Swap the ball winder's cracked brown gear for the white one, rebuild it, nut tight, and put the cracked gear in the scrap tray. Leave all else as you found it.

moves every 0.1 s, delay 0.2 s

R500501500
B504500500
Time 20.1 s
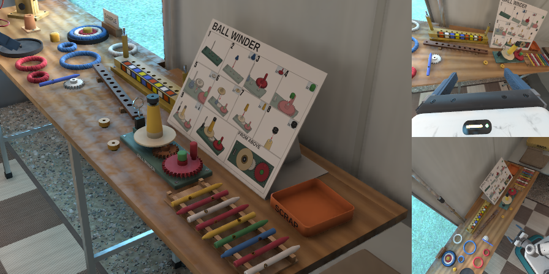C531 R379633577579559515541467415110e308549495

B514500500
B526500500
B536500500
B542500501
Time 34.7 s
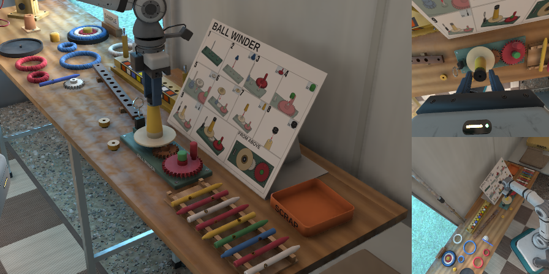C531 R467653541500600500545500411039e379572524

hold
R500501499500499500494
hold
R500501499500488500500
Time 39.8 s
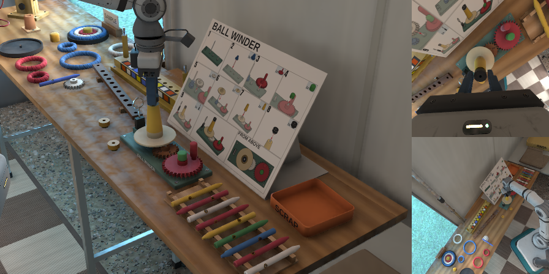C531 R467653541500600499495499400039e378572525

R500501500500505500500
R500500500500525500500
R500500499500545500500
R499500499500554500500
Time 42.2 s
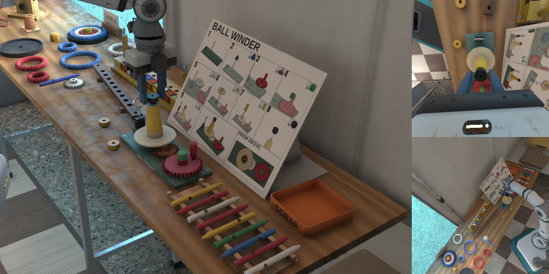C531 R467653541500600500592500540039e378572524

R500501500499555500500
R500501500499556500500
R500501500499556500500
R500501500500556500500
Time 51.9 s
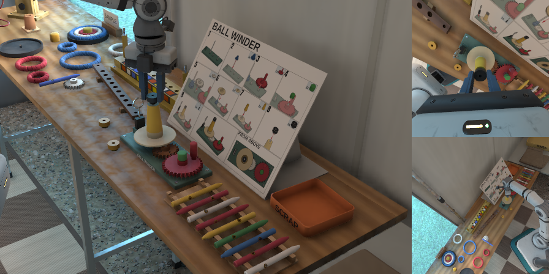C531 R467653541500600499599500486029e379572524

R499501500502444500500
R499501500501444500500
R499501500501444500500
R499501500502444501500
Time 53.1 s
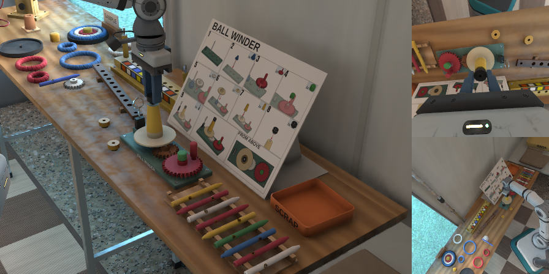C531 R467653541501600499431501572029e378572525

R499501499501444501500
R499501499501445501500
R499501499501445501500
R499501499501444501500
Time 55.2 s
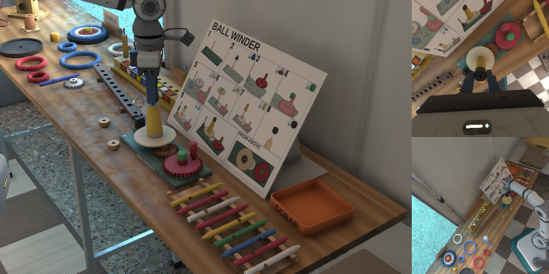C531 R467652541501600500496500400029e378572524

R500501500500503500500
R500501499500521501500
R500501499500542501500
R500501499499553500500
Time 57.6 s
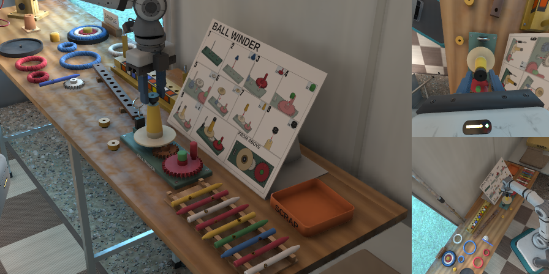C531 R467653541500600500585500553039e378572524

R500501500500555500500
R500501500500556500500
R500501500499556500500
R500501500499555500500
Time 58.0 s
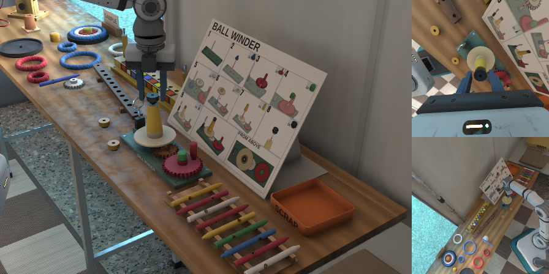C531 R467653541500600500596500473039e378572524

R500501500499553500500
R500501500499535500500
R500501500500514500500
hold
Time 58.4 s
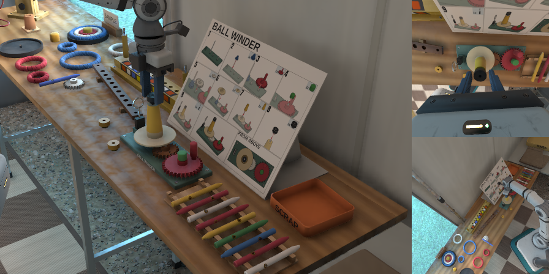C531 R467653541500600500550500413039e378572524

R500501500500500500485
hold
hold
hold
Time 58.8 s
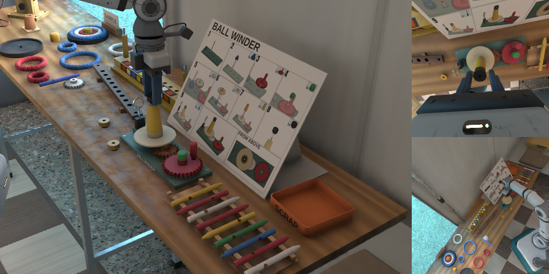C531 R467653541500600500545500411033e379572524

R500501499500497500500
R500501499500479500495
R500501499501458500500
R500501499501447500500
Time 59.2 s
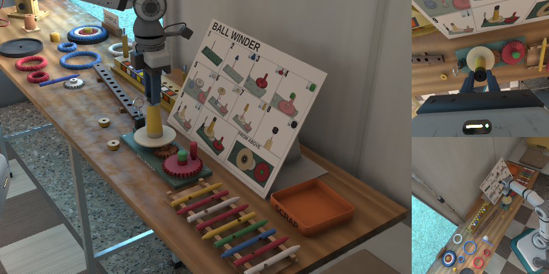C531 R467653541500600500550500413028e379572524

R500501499501444500500
R500500499501444500500
R499500499501444500500
R499500499501444500500
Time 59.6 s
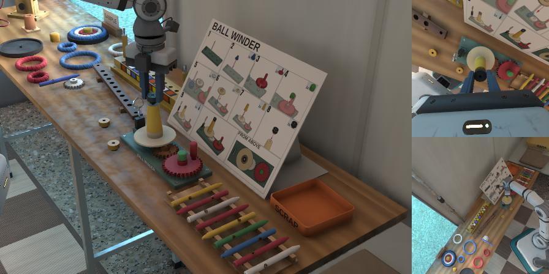C531 R467653541500600500596500472028e378572524

R499500499501443500500
R499500499501443500500
R499500499501444500500
R499500499501444500500
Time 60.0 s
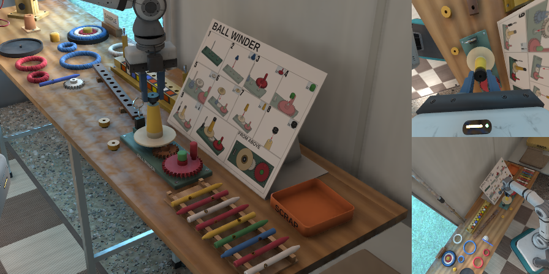C531 R467653541500600500586500551028e378572524

R499500499501444501500
R499500499501444501500
R499500499502443501500
R499500499502443501500
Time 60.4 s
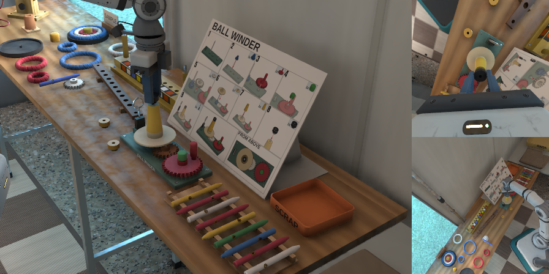C531 R467653541500600499521501598028e378572524

R499500499502444501500
R499500499501444501500
R499500499501444501500
R499500499501444501500
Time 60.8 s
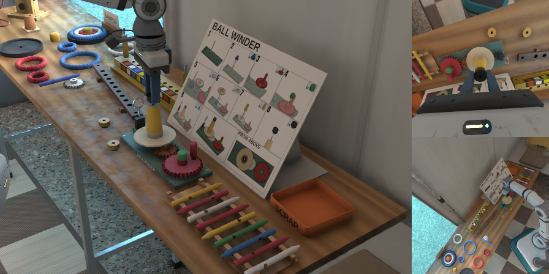C531 R467653541501600499443501582028e378572524

R499500499501444501500
R499500499501443501500
R499500499501443501500
R499500499501444501500
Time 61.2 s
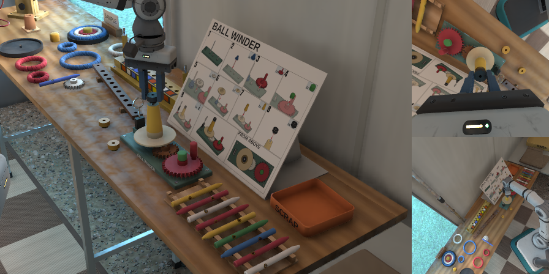C531 R467653541501600500401501514028e378572524

R499500499501444501500
R500500499501444500500
R500500499501444500500
R499499499500444500500
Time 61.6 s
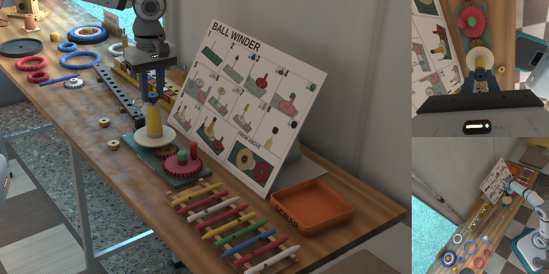C531 R467652541500600500423500436028e378572524

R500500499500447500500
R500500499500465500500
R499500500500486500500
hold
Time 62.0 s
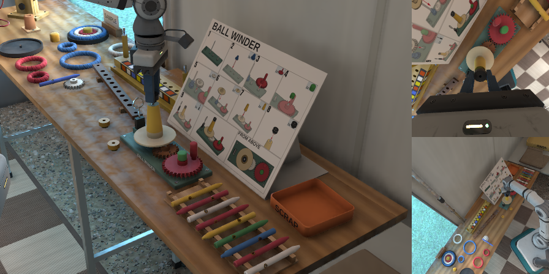C531 R467652541500600500490500401028e378572524

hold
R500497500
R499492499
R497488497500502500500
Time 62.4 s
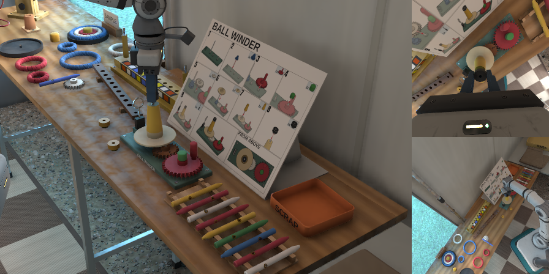C531 R467652541500600500495500400028e378572524

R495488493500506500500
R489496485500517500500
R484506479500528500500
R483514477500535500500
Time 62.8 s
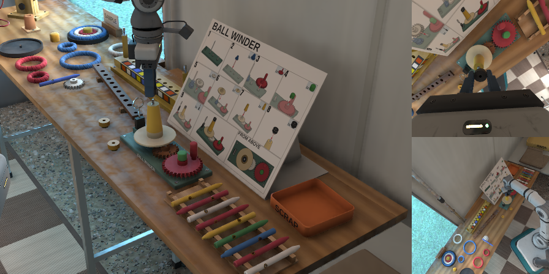C531 R465647539500600500488500401028e375571523

R485519479499538500500
R486524481499540501500
R487526482499540501500
R489528485499540500500
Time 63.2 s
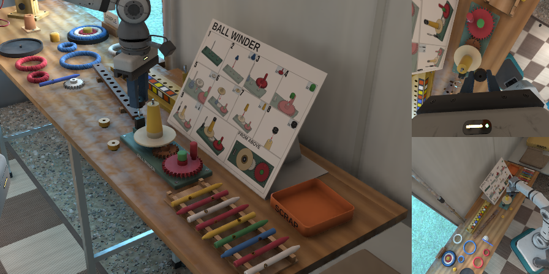C531 R458653530500600500440500420028e369569520

R490529487499540500500
R491530489499541500500
R493532490499541500500
R495533493500540500500
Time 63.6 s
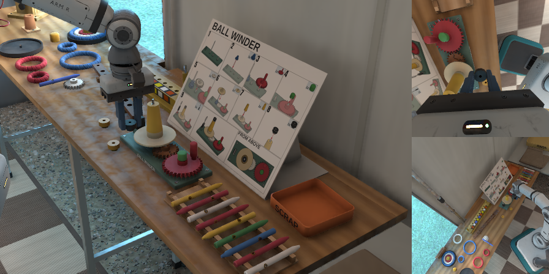C531 R453665523500600500405500468028e369569519

R496533495500537500500
R497530497499526500500
R499524498499514500500
R500518500500506500500
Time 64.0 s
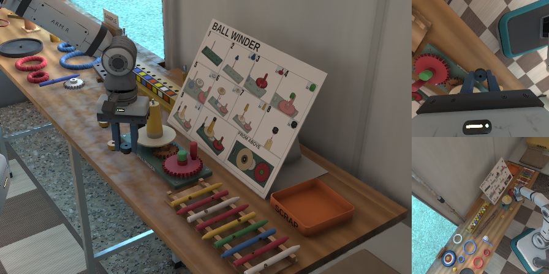C531 R451678521500600500403500523028e374570518

R500512500
R500509500
R499508500500500500518
hold
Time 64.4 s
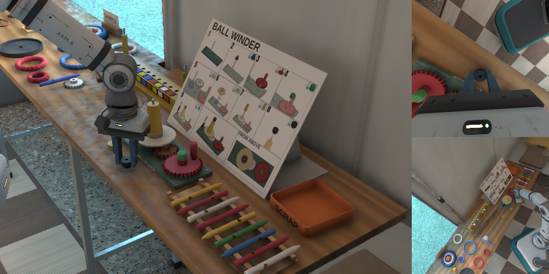C531 R451685520500600500405500531028e377571518

R500502500
hold
hold
hold
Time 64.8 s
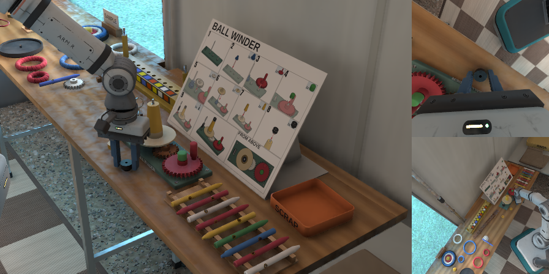C531 R451687520500600500405500531044e378572518

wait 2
R500494500
R500487500500500500503
R501482503501505498500
R502480507502510495504
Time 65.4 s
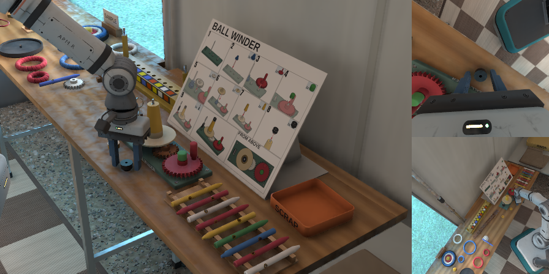C531 R451685520500600500405500531046e376571518

R504480510503516492500
R505483511505520490503
R506485512507522490500
R506485513507522490500
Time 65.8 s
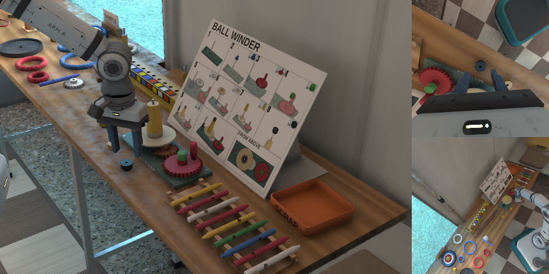C531 R453676523509600503412507548053e368568518

R506486514508522490500
R506486514509521490504
R507486514510521491500
R507487514511521491503
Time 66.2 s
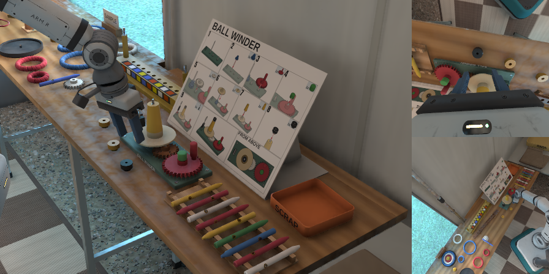C531 R455669529526596508434512574056e359566518

R508488515512520491500
R507489516512518492500
R507494514509513494500
R507500511505508497500
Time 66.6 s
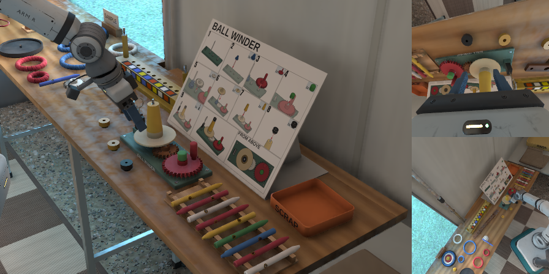C531 R458663535542590513461505592060e353565518

hold
R502502502501501500500
R500500500
hold
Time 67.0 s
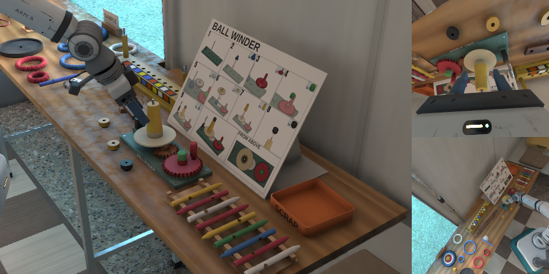C531 R461662539547587515471500596060e353566519

R500502500
R502505500
R505510501500500500496
R509517503
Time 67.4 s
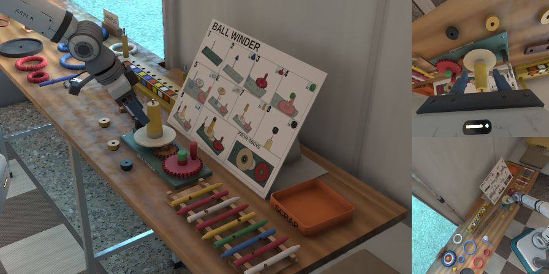C531 R461663539548587515471499596060e354566519

R511523504
R511522503
R509518503500500499500
R506513502
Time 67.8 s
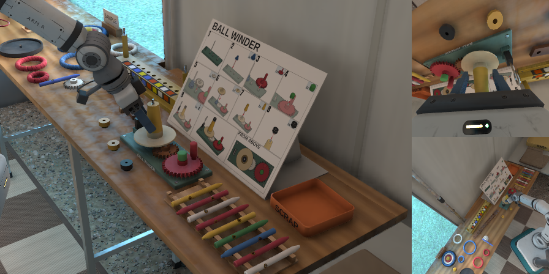C531 R465671540547587515471500596056e362567520

R504509501
R502505500
hold
hold
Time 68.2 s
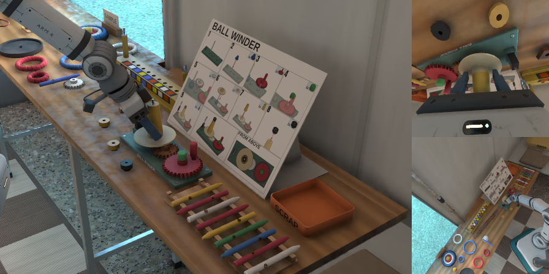C531 R467675541548586515471500596056e366568521

R500501500500500500479
hold
hold
hold
hold
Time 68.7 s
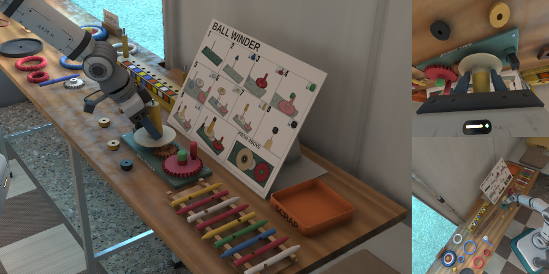C531 R467675541548586515471500596040e366568521

hold
R500501500500500500494
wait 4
R500494500
R500487500
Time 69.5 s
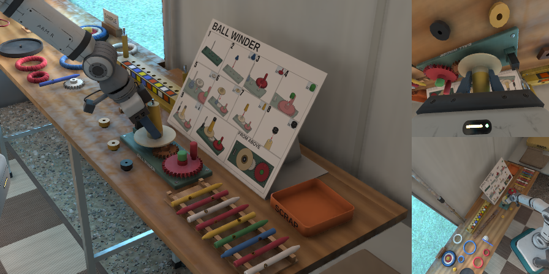C531 R467675541548586515471500596039e366568521

R500477500
R500471500
R499468500
R499467500
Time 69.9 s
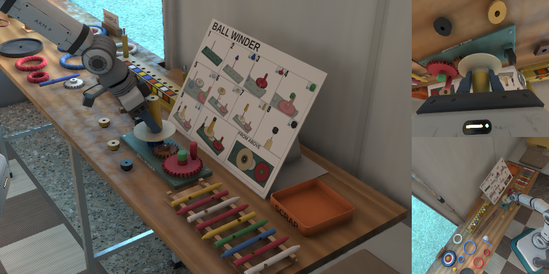C531 R467668541548586515471500596039e361567520

R500467500
R500468500
R497472502500499500500
R491478506
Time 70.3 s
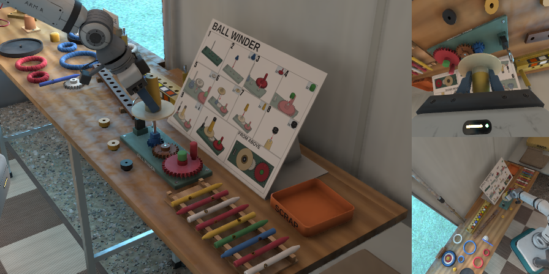C531 R467653541548586515471500596039e354566519

R480487516499497500500
R468495525499495501500
R461503530500492501500
R458508533500490501500
